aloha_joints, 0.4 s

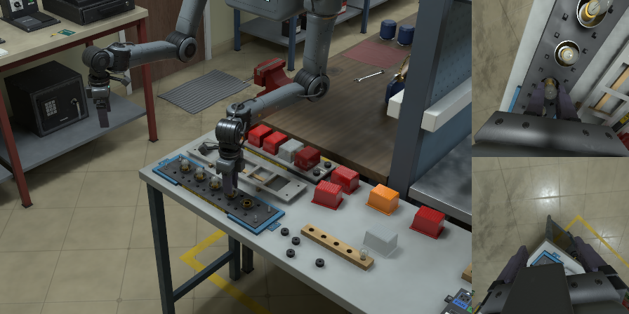R joints 20 1 -2 87 5 -107 35, 540 -246 208, 0 0 -100, -63 -78 0, 94. L joints -3 0 -14 91 37 -88 83, 398 198 60, 0 1 -100, -96 -27 0, 25. Torso joints 668. Base. Camera 1418 1213 1154, -59 -58 -56, -69 72 -1
[-0.051, -0.004, -0.251, 1.588, 0.647, -1.535, 1.453, 0.27, 0.349, 0.017, -0.039, 1.511, 0.093, -1.862, 0.618, 1.00, 0.668, 0.000, 0.000, 0.000]

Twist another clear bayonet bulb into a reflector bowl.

[-0.077, 0.007, -0.199, 1.608, 0.328, -1.529, 1.049, 0.24, 0.350, 0.018, -0.038, 1.512, 0.093, -1.862, 0.617, 1.00, 0.668, 0.000, 0.000, 0.000]
